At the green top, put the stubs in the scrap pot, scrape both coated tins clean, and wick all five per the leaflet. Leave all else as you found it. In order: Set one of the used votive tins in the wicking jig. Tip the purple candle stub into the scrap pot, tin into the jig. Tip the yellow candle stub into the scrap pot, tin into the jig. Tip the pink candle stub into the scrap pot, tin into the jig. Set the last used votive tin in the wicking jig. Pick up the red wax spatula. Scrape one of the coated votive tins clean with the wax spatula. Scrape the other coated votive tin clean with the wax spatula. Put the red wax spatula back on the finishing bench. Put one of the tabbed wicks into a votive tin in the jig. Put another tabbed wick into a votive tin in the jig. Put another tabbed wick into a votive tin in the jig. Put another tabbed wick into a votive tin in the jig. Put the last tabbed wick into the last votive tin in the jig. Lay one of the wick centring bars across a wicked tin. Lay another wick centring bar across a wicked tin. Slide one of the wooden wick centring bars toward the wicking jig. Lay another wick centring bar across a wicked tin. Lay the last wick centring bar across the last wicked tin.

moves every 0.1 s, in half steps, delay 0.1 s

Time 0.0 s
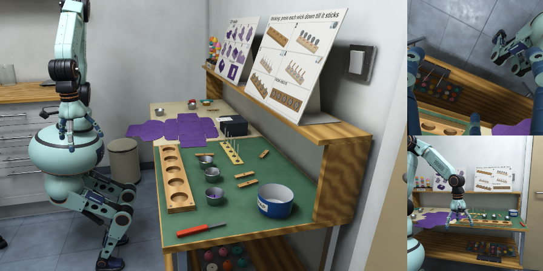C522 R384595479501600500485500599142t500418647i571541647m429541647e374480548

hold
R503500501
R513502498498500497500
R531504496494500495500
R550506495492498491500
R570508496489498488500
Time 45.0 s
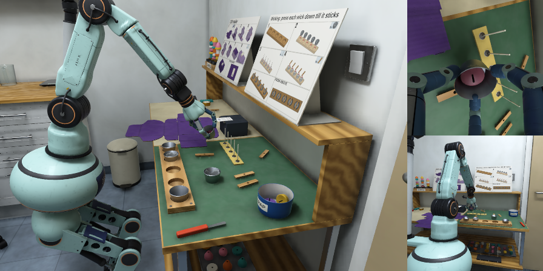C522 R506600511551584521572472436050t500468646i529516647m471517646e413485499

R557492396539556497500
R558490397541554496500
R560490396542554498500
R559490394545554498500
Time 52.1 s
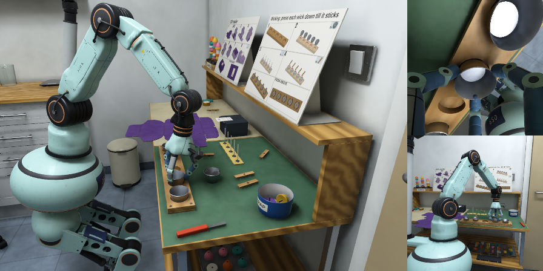C522 R477613444483598496404483479053t500467646i530517647m470518646e430496480

R520464508502500496500t500482500i515509500m485509500
R550472517502500492500m487507500
R580486528504500488500t500488500i510506500
R599500534504500485500m496502500
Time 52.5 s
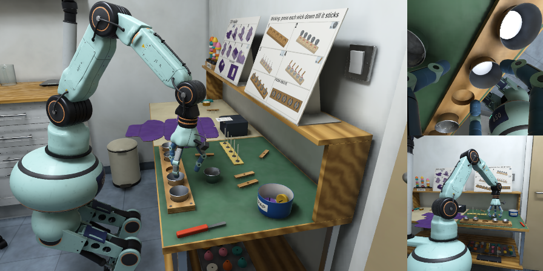C522 R485607447487599497403487479082t500451646i542524647m458525646e429495481

R604504535505500482500i501501500
R584506530503500483500
R555504520502500489500
R527502511
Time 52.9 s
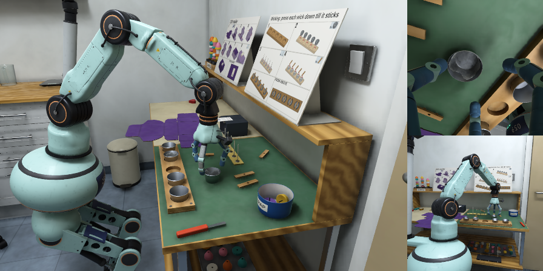C522 R504608454498600500402498479086t500449646i544526647m455526646e436501482

R509502503501500497500
hold
hold
R502516499t500506500i495497500m505497500
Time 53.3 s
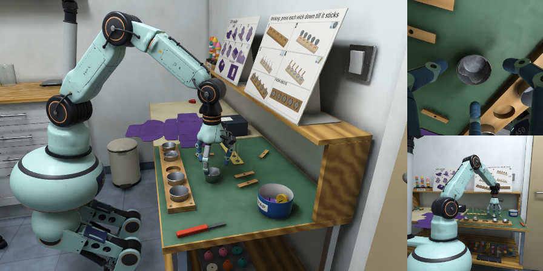C522 R507608454500600500402500479086t500449646i544526647m455526646e437502482

R504532499t500512500i490494500m511494500
R503538501t500512500i490494500
R500536500t500512500i490494500m510494500
R500522500t500512500i489494500m510494500
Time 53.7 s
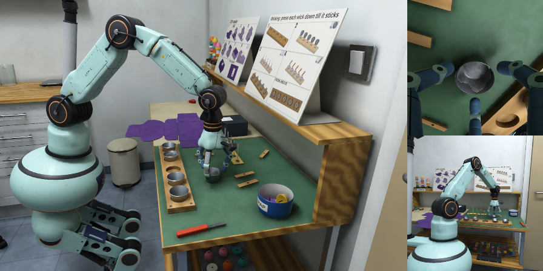C522 R507615454499600500402499479066t500460647i536521647m464521646e439504481

Rt500512500i489494500m510494500
Rt500512500i489494500m510494500
Rt500501499i497498498m503499499
Rt500504497i493495496m507496497
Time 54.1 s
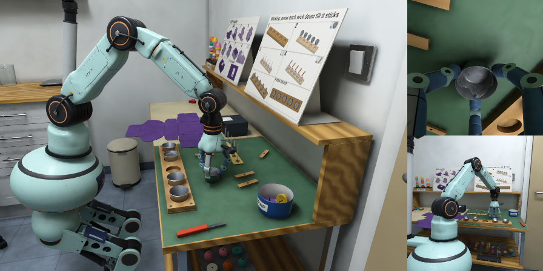C522 R507616454500600500402500479051t500469648i529518648m470517648e440505481

R499492498t500507496i488492494m512493495
R496478501i488493496
R485454506i488494497m511495497
R470436509t500508498
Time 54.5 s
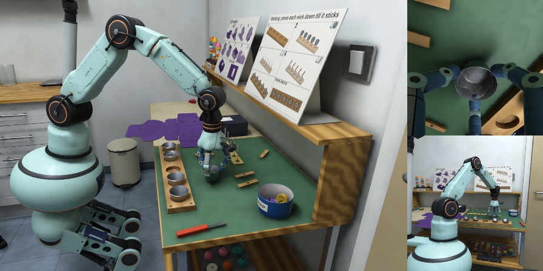C522 R506613454500600500402500479050t500468646i529516646m471516646e439504481

R445438516i488495497
R426452524
R411472529500500500500
R401494532
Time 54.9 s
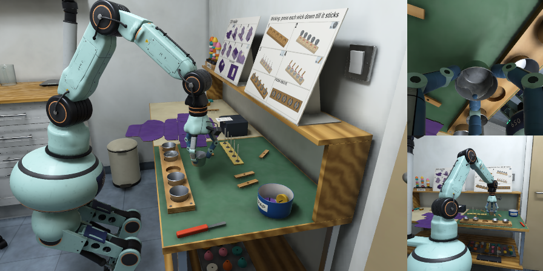C522 R494601458501600500402500479050t500469646i529517647m470517646e427494486

R405520528
R419538524
R442542518
R466534511
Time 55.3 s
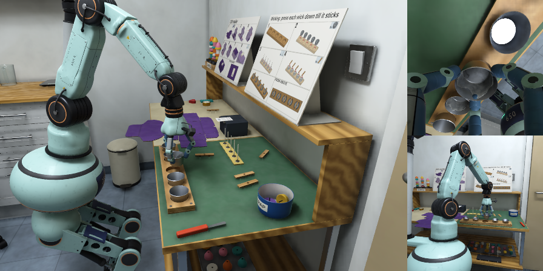C522 R475606464501600500402501479050t500469646i529517647m470517646e415486490

R485518506
hold
R500500500
hold
hold
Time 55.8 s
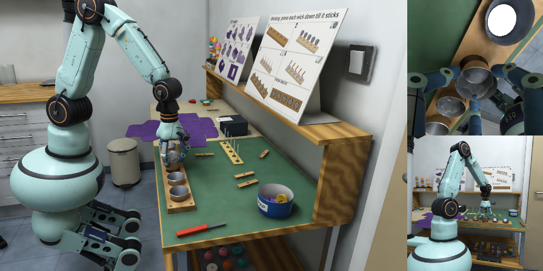C522 R472610465500600500402500479050t500469646i529517647m470517646e415486491

R503504501
R506510501
R506518501
R504522502
R501520502
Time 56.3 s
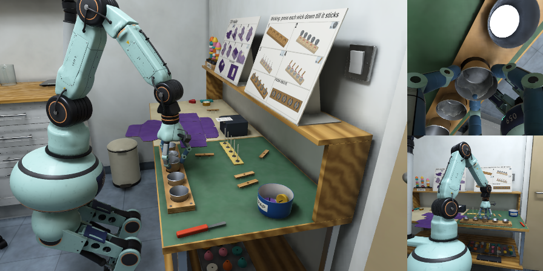C522 R473612466500600500402500479050t500469646i529517647m470517646e417487490

R500514500
Rm512495496
hold
R500500500
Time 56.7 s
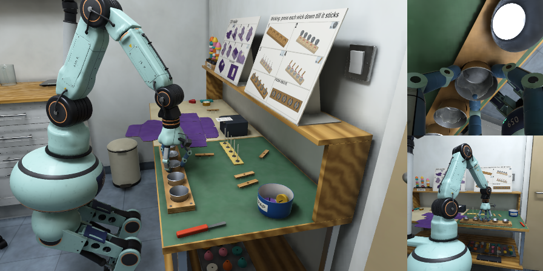C522 R473615466500600500402500479050t500469646i529517647m470517646e419488489

hold
Rt500505498i491496497m509496497
R500498500t500502499i497498499m503499499
R500494500t500499500i501501500m499500500
R500492500t500497500i503502500m497502500
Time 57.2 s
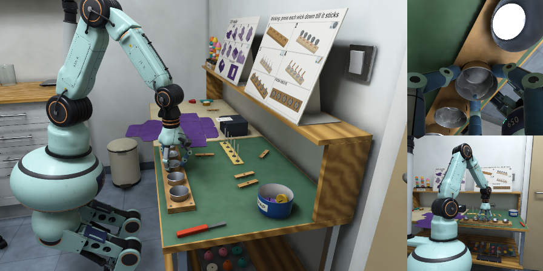C522 R473615466500600500402500479051t500468646i530517647m470517646e419488489

R500488500t500495500i504503500m496502500
R501476497500496500500t500489500i508505500m492505500
R501464494500490500500t500491500i506503500m495503500
R503462486500476500500i504502500
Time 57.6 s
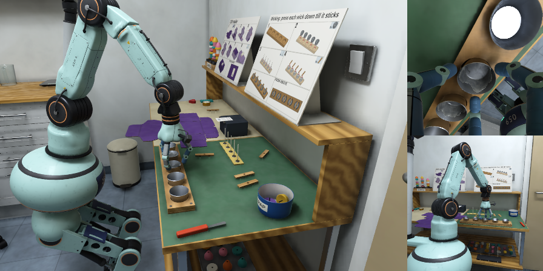C522 R473610465500600500403500477065t500460646i535521647m465520646e417487490

R506468477500458500500i501500500
R509474467500440500500
R512482460500430500500
R512484458500424500500
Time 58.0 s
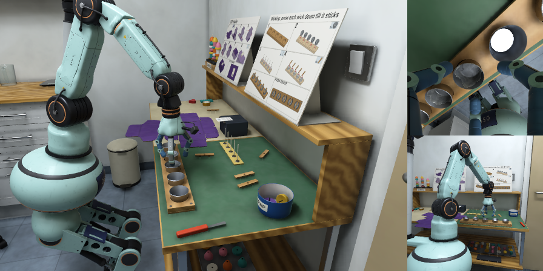C522 R474604460500600500417500444070t500457646i537521647m463521646e414485490

R511486456500424500500
R509488457499424498500
R509492457497424499500
R511496456498426501500
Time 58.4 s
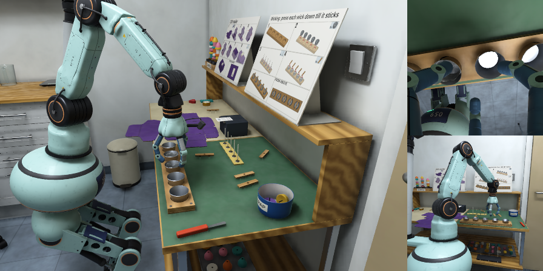C522 R477601450501600500461500408070t500457646i537521647m463521646e416487487

R513498455500426500500
R513500455500424500500
R511500456497424499500
R512500458497426499500
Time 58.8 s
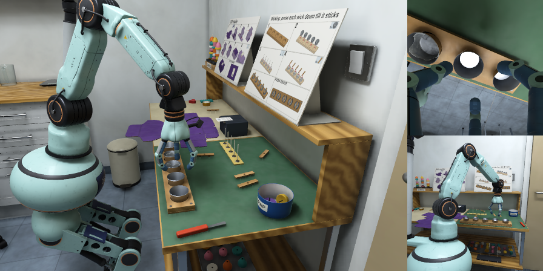C522 R479601440500600500516500401070t500457646i537521647m463521646e419489482

R511500456500424500500
R511500456500424500500
R511502456497426499500
R511500456497426499500
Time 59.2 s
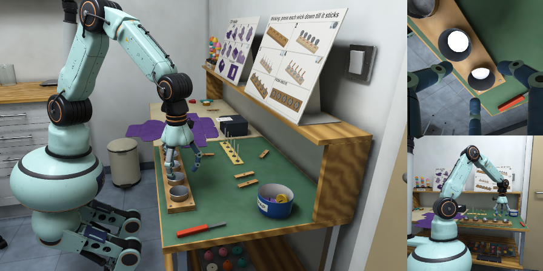C522 R482600431501600500567499425070t500457646i537521647m463521646e423492477

R511500456498424501500
R513500455500424500500
R513502455500424500500
R511500456498426501500
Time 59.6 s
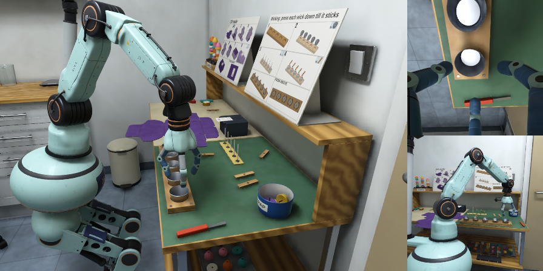C522 R484600421501600499596499473070t500457646i537521647m463521646e426495472

R511500456497426499500
R510500454497424499500
R511500456498424501500
R512504458498424501500
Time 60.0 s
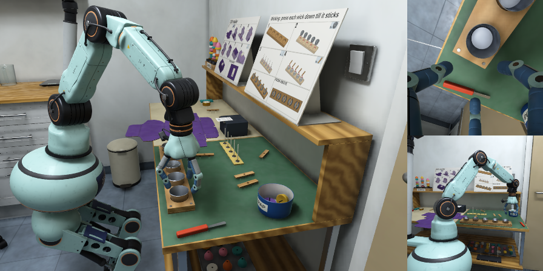C522 R486601411501600499596500529070t500457646i537521647m463521646e428499466

R511506456498424501500
R511514459498426501500
R510522464500426500500
R509528467499424498500
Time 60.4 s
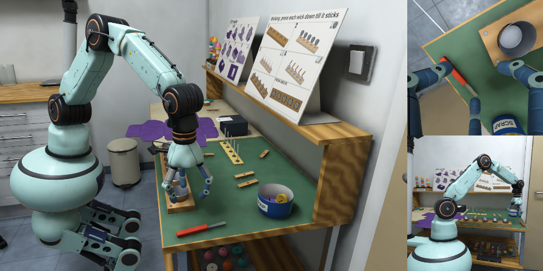C522 R489603402500600499565501576070t500457646i537521647m463521646e432504460

R509530467497424499500
R507532468498426501500
R507532468498426501500
R507530468497428499500
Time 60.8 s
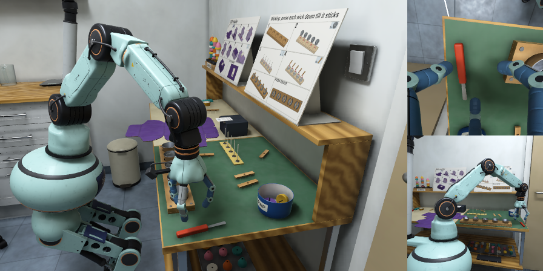C522 R490609395500600498514501599070t500457646i537521647m463521646e435511454

R509528470497430499500
R506522477498446501500
R504516485500464500500
R501506494500484500500
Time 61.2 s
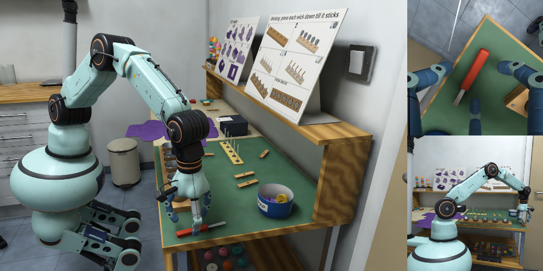C522 R492615389501600498469502595070t500457646i537521647m463521646e437517450

hold
R500500500
hold
Rt500505501i495497500m505497501
R500504500t500511501i489494500m510494501
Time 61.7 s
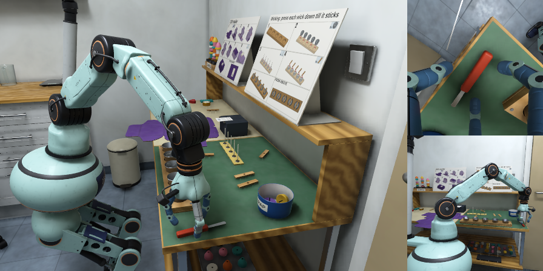C522 R492615389501600498465502594070t500457646i537521647m463521646e437518449

R498508501500498500500t500511500m510494500
R498512501t500504499i495497499m505497499
R498516501t500512496i485491494m516491494
R500518500t500504499i495497498m505497498
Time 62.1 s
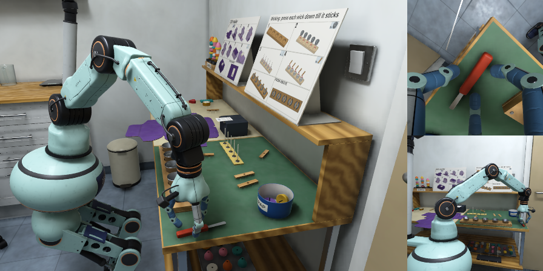C522 R492617389501600498464502593048t500467646i528516646m472516646e437518449

R500518500t500510498i488493496m512493496
Rt500496502i506504503m494504503
Rt500496502i506504503
R500500500
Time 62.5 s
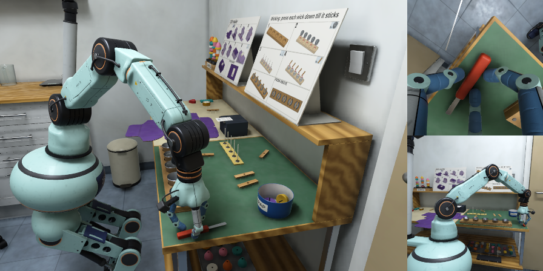C522 R492620389501600498464502593033t500473645i521512644m479512645e438520448

hold
R500502500
R500504500
R500508500
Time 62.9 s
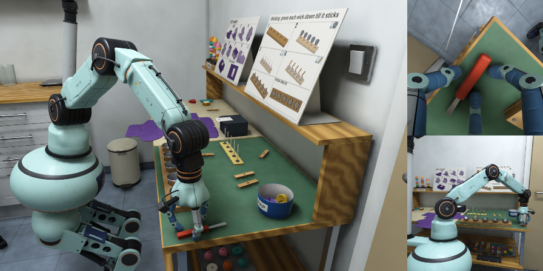C522 R492620389501600498464502593044t500470647i526515647m474515647e438520448

R500510500
R500510500499500498500
R500500500500500500500
hold
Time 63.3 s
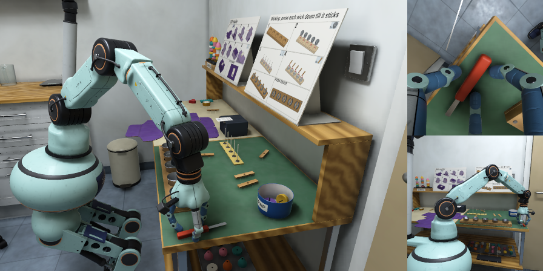C522 R492621389501600498464503593044t500470647i526515646m474515646e438520448

hold
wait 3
Rt500508503i494496500m501499500
Rt500516497i492495500m502498500
Rt500518496i492495500m507495500
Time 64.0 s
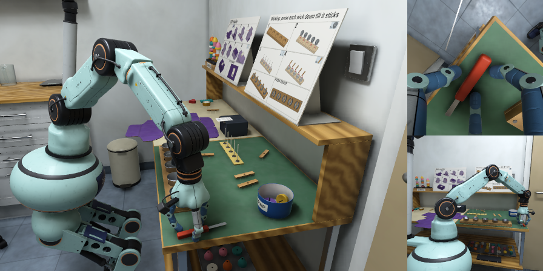C522 R492621389501600498464502593044t500471647i526515647m474515647e438520448

Rt500521492i497498500m504497500
Rt500517494i502501500m503498500
Rt500515495i505501499m503498499
Ri507498498m503496498
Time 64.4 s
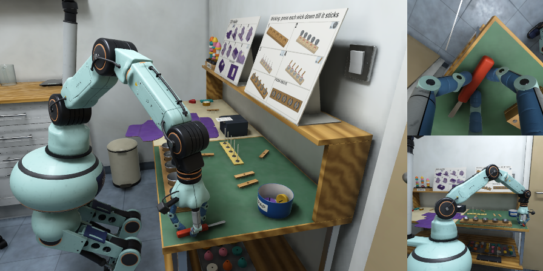C522 R492621389501600498464502593027t500488645i520515647m477515647e438520448

Ri509494498m503492498
Ri507490498m502488497
Ri503488499m502485496
hold
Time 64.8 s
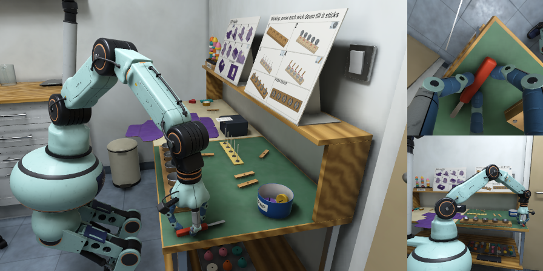C522 R492621389501600498464502593031t500490645i527516646m477517647e438520448

hold
Rt500509497i494498501m500498500
Rt500520489i492498501m500497500
Ri492499502m501496501
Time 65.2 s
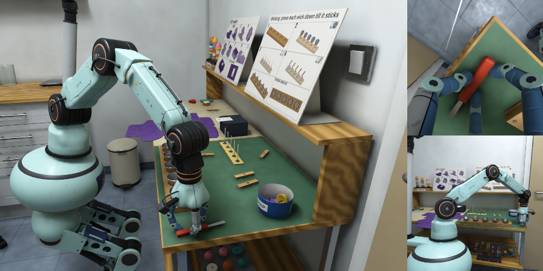C522 R492621389501600498464502593031t500487646i526514646m477515646e438520448

Rt500519490i492496501m502492500
Ri492490498m503486498
Ri492484495m506482495
Ri494482495m507481494
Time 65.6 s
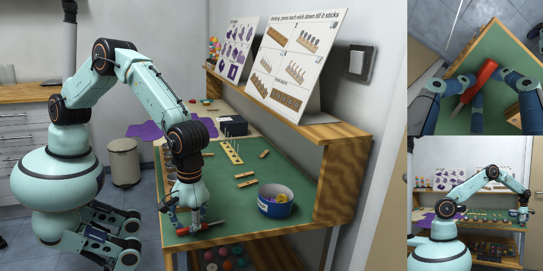C522 R492620389501600498464502593029t500493645i523520649m475519649e438520448

R501506502499500498500
hold
hold
hold
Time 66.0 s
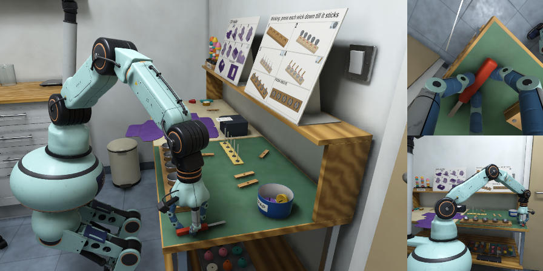C522 R492621389501600497464503593029t500491646i523518648m476516648e438520448

R500494500
R501480502499498498500
R498454511490490500500
R493430524477480499500
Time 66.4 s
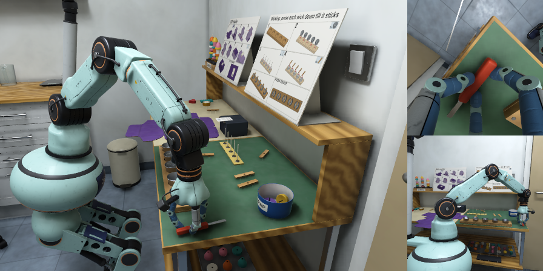C522 R492619389501600497464503593029t500491646i523518648m476516648e438518449

R489412541464468498500
R486404553454458500500
R484404562447454504500
R483414567445454508500
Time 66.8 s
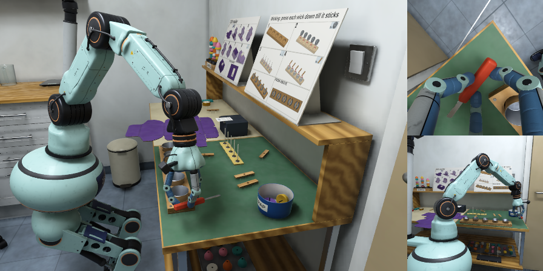C522 R490601397505596473444525579029t500491646i523518648m476516648e430500466

R481440578446458513500
R477466591446462517500
R475486602443462522500
R474498610439464525500
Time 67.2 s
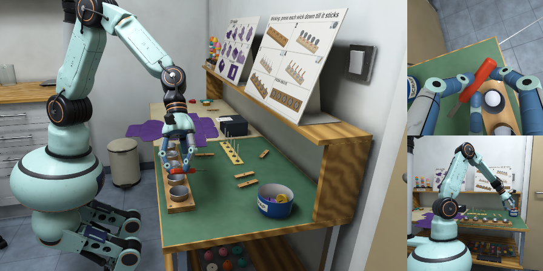C522 R485587413512579439421544542029t500491646i523518648m476516648e417487486

R476502613439468527500
R476502611440472529500
R475504612438478533500
R476504613436482534500
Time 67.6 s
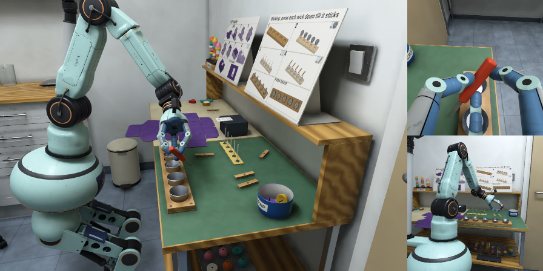C522 R480586437518548414407537501029t500491646i523518648m476516648e416487497

R475504609437486536500
R475504602442492535500
R480504581452498528500
R487504555466500518500
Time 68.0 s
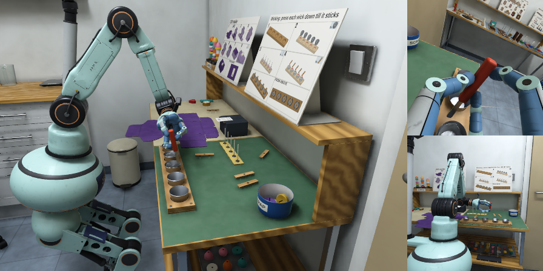C522 R475586461522512403403507479029t500491646i523518648m476515648e431497511

R491502526481502511500
R497500507493502505500
hold
hold
